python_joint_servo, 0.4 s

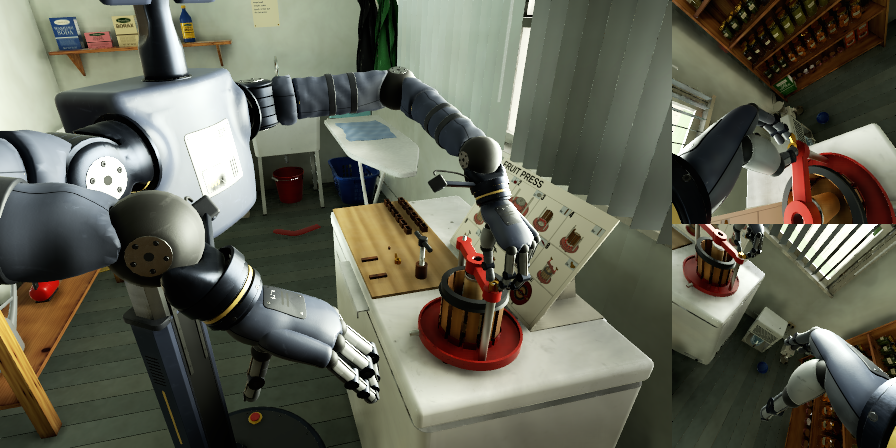R joints -2 109 -2 128 97 -39 10, 430 -311 325, 0 0 -100, 87 50 0, 96, tips 15 -12 123, 21 106 124, 4 106 125, -13 107 122, -28 104 102. L joints 93 34 -107 86 92 -38 4, 618 84 228, 0 0 -100, -66 75 0, 14, tips 22 -36 122, 23 -64 125, 6 -65 125, -10 -41 61, -22 -40 56. Torso joints 840. Base. Camera 579 -576 667, -33 82 -46, 93 35 -5
right.servo_j([-0.031, 1.900, -0.041, 2.233, 1.686, -0.678, 0.174])
right.gripper.move(0.096)
right.move_thumb(0.015, -0.012, 0.123)
right.move_index(0.021, 0.106, 0.124)
right.move_middle(0.004, 0.106, 0.125)
right.move_ring(-0.013, 0.107, 0.122)
right.move_little(-0.028, 0.104, 0.102)
left.servo_j([1.630, 0.591, -1.868, 1.492, 1.606, -0.665, 0.063])
left.gripper.move(0.014)
left.move_thumb(0.022, -0.036, 0.122)
left.move_index(0.023, -0.064, 0.125)
left.move_middle(0.006, -0.065, 0.125)
left.move_ring(-0.010, -0.041, 0.061)
left.move_little(-0.022, -0.040, 0.056)
torso.move(0.840)
base.move(0.000, 0.000, 0.000)

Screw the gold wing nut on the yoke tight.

right.servo_j([-0.027, 1.902, -0.040, 2.234, 1.690, -0.681, 0.175])
left.servo_j([1.584, 0.585, -1.802, 1.412, 1.815, -0.727, -0.311])
left.gripper.move(0.022)
left.move_thumb(0.015, -0.028, 0.124)
left.move_index(0.024, -0.066, 0.125)
left.move_ring(-0.010, -0.040, 0.064)
left.move_little(-0.021, -0.040, 0.058)
torso.move(0.839)
